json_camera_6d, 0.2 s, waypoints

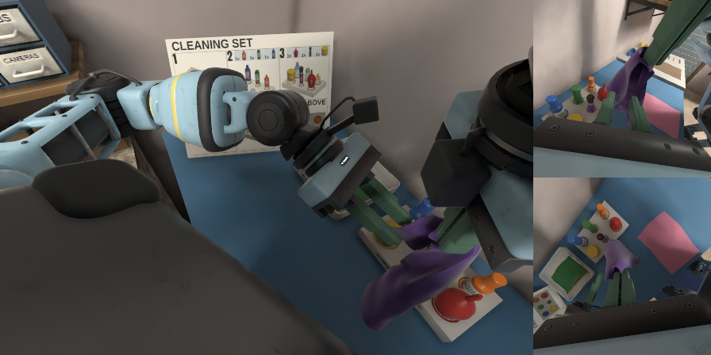R 175 56 217, 21 62 76, -14 79 -60, 2. L 166 62 301, 71 70 -7, -64 61 -47, 26. Base. Head 36 52. Camera 483, 0 -62 -79
{"right": {"position": [0.175, 0.056, 0.217], "rotation": [0.967, -0.024, -0.254, -0.139, 0.786, -0.603], "gripper": 0.002}, "left": {"position": [0.166, 0.062, 0.301], "rotation": [0.280, -0.380, -0.881, -0.640, 0.610, -0.467], "gripper": 0.026}, "base": [0.000, 0.000, 0.000], "head": [0.629, 0.908]}

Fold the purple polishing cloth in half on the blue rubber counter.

{"right": {"position": [0.174, 0.055, 0.217], "rotation": [0.968, -0.030, -0.249, -0.130, 0.787, -0.603], "gripper": 0.000}, "left": {"position": [0.170, 0.065, 0.302], "rotation": [0.287, -0.373, -0.882, -0.642, 0.609, -0.466], "gripper": 0.026}, "base": [0.000, 0.000, 0.000], "head": [0.627, 0.908]}
